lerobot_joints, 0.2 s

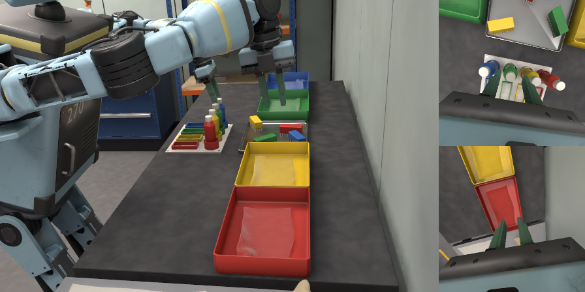R joints 118 17 -85 65 -90 97 -40, 604 -116 319, 13 -1 -99, 99 -4 13, 24. L joints 76 96 -68 122 81 -67 25, 374 475 155, 26 0 -97, -7 -100 -1, 44. Torso joints 475. Base. Camera 632 -1043 618, -16 91 -39, 99 13 -8
{"right_j1.pos": 117.9, "right_j2.pos": 16.9, "right_j3.pos": -84.7, "right_j4.pos": 64.8, "right_j5.pos": -90.2, "right_j6.pos": 97.3, "right_j7.pos": -39.8, "right_grip.pos": 22, "left_j1.pos": 76.0, "left_j2.pos": 96.1, "left_j3.pos": -68.3, "left_j4.pos": 122.0, "left_j5.pos": 80.7, "left_j6.pos": -66.9, "left_j7.pos": 24.5, "left_grip.pos": 40, "t1.pos": 475.0, "forward.pos": 0.0, "left.pos": 0.0, "turn_left.pos": 0.0}

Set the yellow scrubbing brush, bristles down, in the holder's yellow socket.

{"right_j1.pos": 117.9, "right_j2.pos": 16.9, "right_j3.pos": -84.7, "right_j4.pos": 64.7, "right_j5.pos": -90.2, "right_j6.pos": 97.3, "right_j7.pos": -39.9, "right_grip.pos": 22, "left_j1.pos": 76.5, "left_j2.pos": 92.2, "left_j3.pos": -66.4, "left_j4.pos": 117.1, "left_j5.pos": 82.9, "left_j6.pos": -71.6, "left_j7.pos": 14.3, "left_grip.pos": 40, "t1.pos": 474.9, "forward.pos": 0.2, "left.pos": -0.1, "turn_left.pos": 0.0}
